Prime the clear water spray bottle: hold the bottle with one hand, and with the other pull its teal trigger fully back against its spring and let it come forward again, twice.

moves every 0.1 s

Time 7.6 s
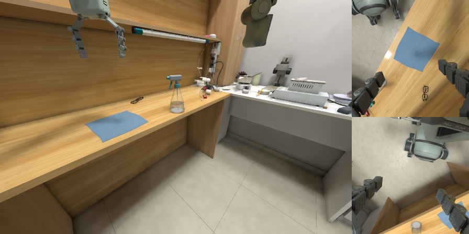C526 R539494287500600500400500502116e609462248 L443497360500600500400500502116e419465283

hold
R500501501500502502500 L502503498499499499500
R501502503500504505500 L505508496498497498500e491507503
R502503505499507509500 L509514494496495496500e486511505
R503504507499510513500 L512519492495493494500e484513505
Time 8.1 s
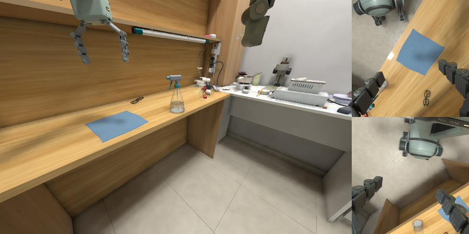C526 R539495288489599500401489511116e613465247 L446502357505600496400505496116e416468284

R503505508499511515500 L513520492495492494500e485512504
R503506508499511515500 L513519492494492494500
R504506508499510514500 L513519493494492493500
R504506509499510514500 L513519494494492493500
R504506509499511515500 L512518494494492493500
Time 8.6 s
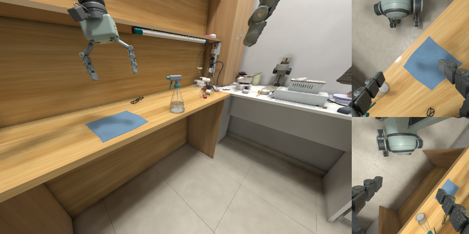C526 R541498292464593502411465529116e625476245 L453511354517598488403514481116e409473286

R504507510499511515500 L511518495494492493500
R505507509500510514500 L511516496495492494500
R505507510500510515500 L511516497495492494500
R505508510499510515500 L511516498494492493500e494507502
R505509511499509515500 L510515499494492493500
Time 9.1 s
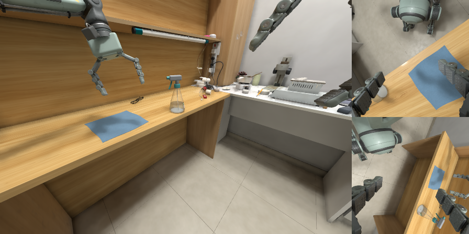C526 R544503298440579511432443546116e636493240 L459521352531593481410523464116e405478287

R505509511500509515500 L509514500495492494500
R505509511499509515500 L509514500495492494500
R505510512499509515500 L509513501494492494500
R505511512499509516500 L508512502494492494500e491516505
R506511513500509516500 L509511503495492493500e490517505
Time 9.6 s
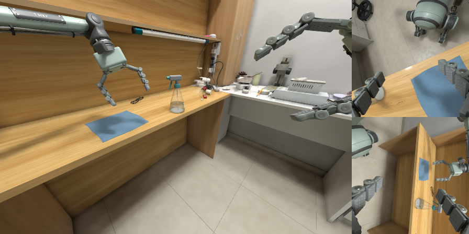C526 R547509305420556523465426557116e643514235 L465529352546586477421528446116e401484289

R505510514500509516500 L507511503495492493500
R504511514499509516500 L507511504494492494500
R504512514499508516500 L507510505494492494500
R503512515500508516500 L506510506495492494500
R502512516499508516500 L506508507495491493500
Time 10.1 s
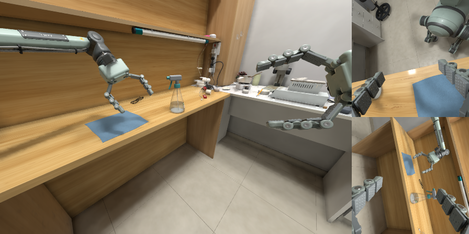C526 R549515314412529537499421561116e644536229 L469535355560577477434531431116e398491291

R502512517499507516500 L506508508494491493500
R501512518499507516500e497520489 L506508509495492494500
R499512519499507516500 L506507509495492494500
R497512520499507516500 L504506509495492494500
R495511521498507516500 L504506511495492494500
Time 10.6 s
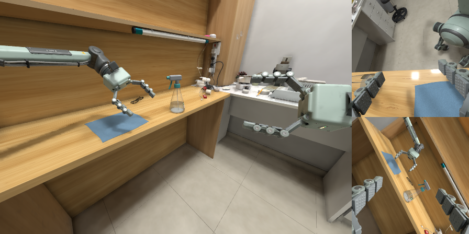C526 R548522324412502548532427561116e642547225 L472539360572566480450530419116e396496293

R494511521497507517500 L504505511495492493500
R492510523497507516500 L503504512494492493500
R489509525496508515500 L503503513494492494500
R486509526495508515500 L504503514495492494500
R483507527494508515500 L503503514495492494500e501506504
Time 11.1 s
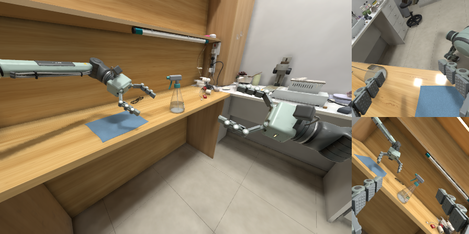C526 R542528338423480561561447559116e640555233 L474541367582555486467526409116e395502295

R479505529493508514500 L502503515495492494500e502505504
R476503529491508513500 L501502516495492494500
R474501529490509512500 L501501517494492493500
R474498528489509510500 L501500518494492493500
R474497527487509508500 L501500519495491494500
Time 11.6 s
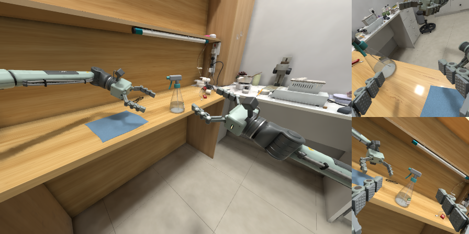C526 R528529354440477577580474554116e633563257 L474542377590543493484518403116e397507298

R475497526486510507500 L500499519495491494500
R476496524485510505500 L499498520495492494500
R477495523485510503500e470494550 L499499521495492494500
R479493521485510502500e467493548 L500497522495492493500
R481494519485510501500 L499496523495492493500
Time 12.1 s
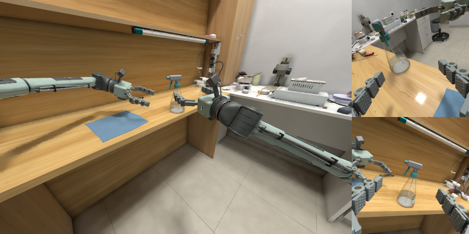C526 R515527367458497591591494542116e618561284 L474540389595532504502508400116e400512302

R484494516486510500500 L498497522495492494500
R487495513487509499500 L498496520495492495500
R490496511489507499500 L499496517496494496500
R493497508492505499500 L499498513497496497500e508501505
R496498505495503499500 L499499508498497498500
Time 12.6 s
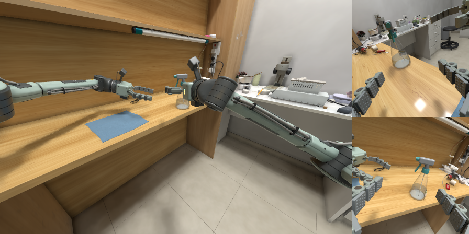C526 R509525373470516594595500530116e602553301 L473539397596525512512500401116e404516306

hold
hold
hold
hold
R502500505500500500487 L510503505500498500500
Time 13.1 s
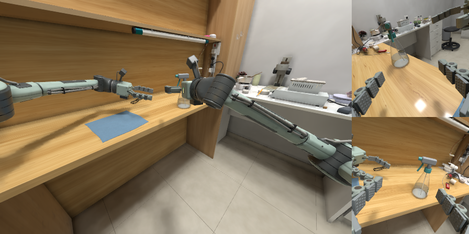C526 R509525374471518594596500529116e601552302 L473538399596524514514500401116e405515306

R504501511500500500474 L520506511500495500500
R506502517 L531510516500493500500
R506502520500500501461 L536510519501492500500
R507502522 L539511520501493500500
R507502522 L540512520500493500500
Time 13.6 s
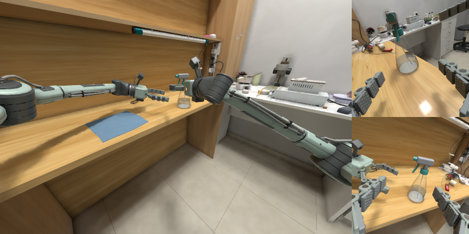C526 R512526384471518594596501529098e602552301 L492544408594524525526500403116e412518310

R507502522 L540512520500493500500e527504512
R507502522 L539511519501494500490
R506502522 L535510516501496500500
R504502522 L530508513500497500474
R503501520 L523506510
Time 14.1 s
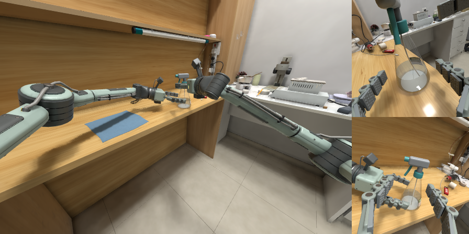C526 R515527397471518594596501529077e601551302 L511549417591524533533500406102e428522316

R502502517 L516504506500499499460
R501502513 L508502503500499499469
R500502509
R500501505
hold
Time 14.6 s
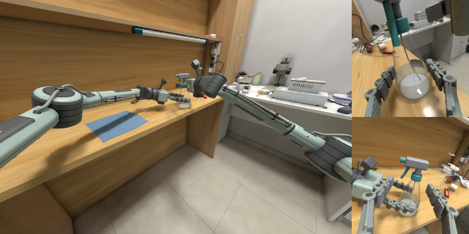C526 R515527402471517594596500529077e599551303 L514550418591523533534500406072e432524318

hold
R498501508500499500500 L500500500500500501490
R496503518500497500500
R493504524
R493504525501498500500
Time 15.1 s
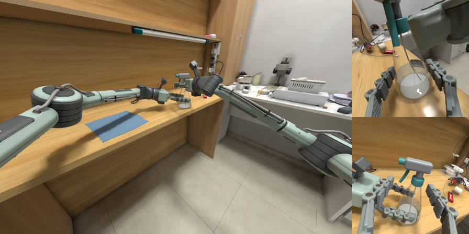C526 R513529410468517593595500532077e596550305 L514550418591524533534500406072e432523318

R494503520
R496503513500499500475
R499501507
R503500503500500500460
R506500501500501500460
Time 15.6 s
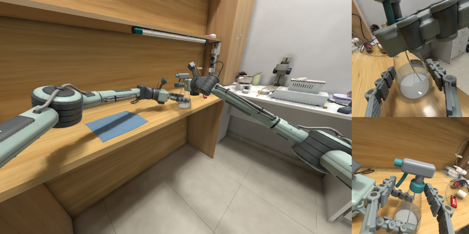C526 R512530416467517593594500533062e593549307 L514550418591524533534500406072e432523318

R506500501500500500465
hold
R500500500500500500500 L500501500501500500500
R499500500
hold
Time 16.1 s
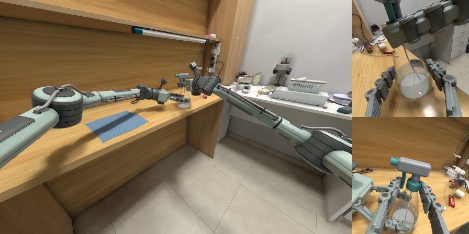C526 R514530416467517593594500533042e594548307 L514550418591524533534500406072e432524318

R499500500500500500514
R497500500
R495500500500500500528
R493500499
R492500499500500501500
hold
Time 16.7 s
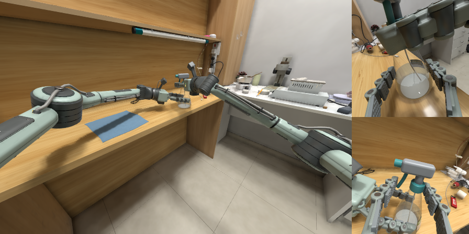C526 R511529416467517593594500533064e593549307 L514550418591524533534500406072e432524318

R500501500
hold
hold
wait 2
R502500501500500500482
R504500501500500500463
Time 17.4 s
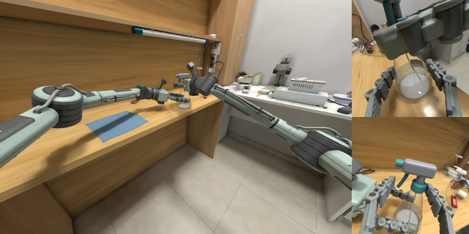C526 R512530416468517593594500533070e593549307 L514550418591524533534500406072e432523318

R506500501e502503498
R506500501
hold
R503501502
hold
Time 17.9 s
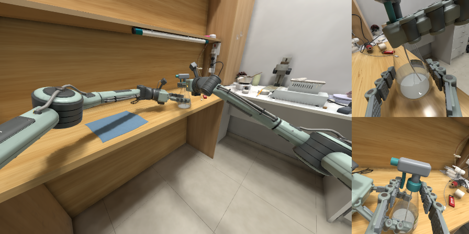C526 R514530416468517593594500533043e594550307 L514550418591523533534500406072e432524318

hold
hold
hold
R497500500500500500514
R494500500500500500533
R492501500
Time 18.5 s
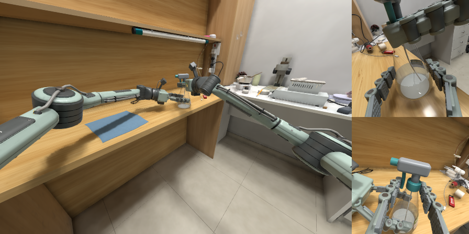C526 R514530416468517593594499533042e594550307 L514550418591523533534500406072e432524318

R492501499
R493501499
hold
L501501500
hold
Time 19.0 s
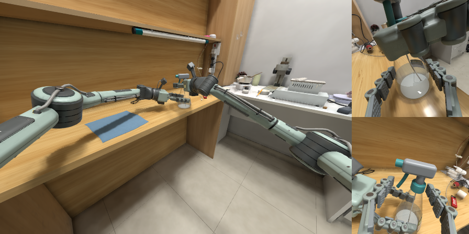C526 R511530416468517593594500533075e592550307 L514550418591524533534500406072e432524318

hold
hold
R502499494 L500501500500500500540
R505498486 L500501500500500500540
R507496479 L500501500500500500540
R508495475500500500540 L500500500500500500540
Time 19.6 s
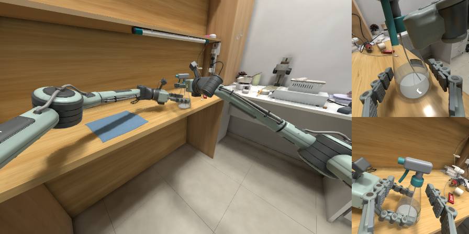C526 R514529408468517593594500533076e596550305 L514551418591524533534500406088e432524318

R509494473 L500499501500500500533
R510495473 L498498500
R510496473 L488497496
R509495473 L476493492
R507495475 L464488487
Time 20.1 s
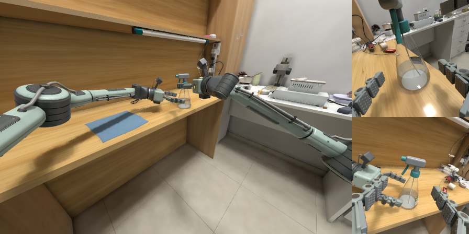C526 R519526393468517593594500533106e606551299 L507548415591524533534500406115e426522316

R507496479 L457484484e459482483
R506497484 L457483485e464483482
R504498489 L464484487e472488485
R502499494 L473487490e480491488
L481489492e486493491
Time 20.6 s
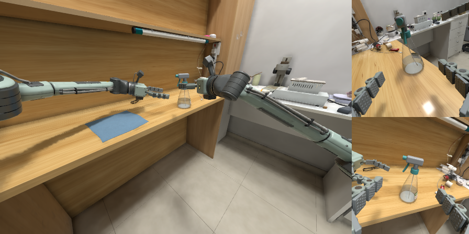C526 R522524386468517593594500533115e611550296 L488540408591524534534500406115e408514308

L490495496e493496495
hold
hold
L500500500
hold
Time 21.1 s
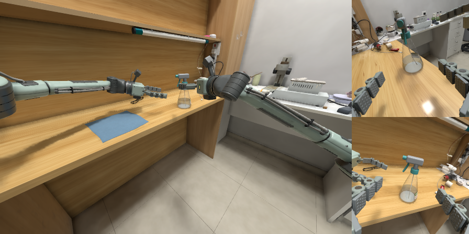C526 R522525386468517593594500533116e611550296 L486539408591524533534500406115e406513306

hold
hold
hold
hold
hold
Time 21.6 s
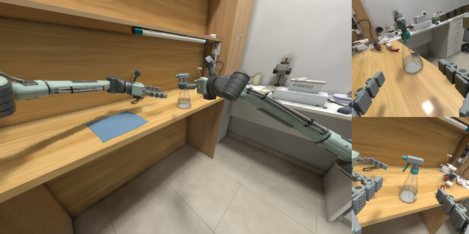C526 R522525386468517593594500533115e611550296 L486539408591524533534500406115e406513306

done
